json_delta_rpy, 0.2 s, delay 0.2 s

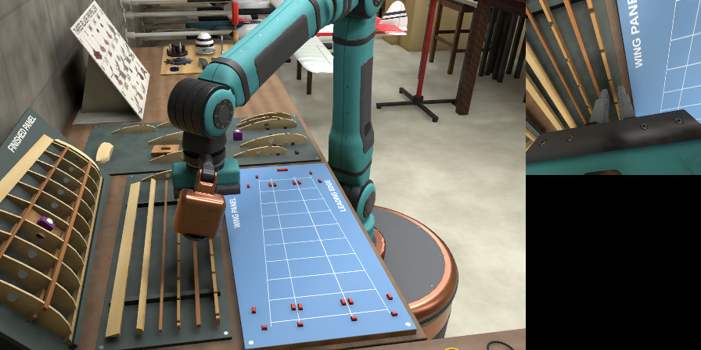R 493 430 31, 0 0 -100, -100 4 0, 17. Camera 536 1162 538, -16 -86 -49, -98 19 0

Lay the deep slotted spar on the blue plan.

{"arm": {"position": {"x": -0.2, "y": 0.1, "z": -0.6}}}
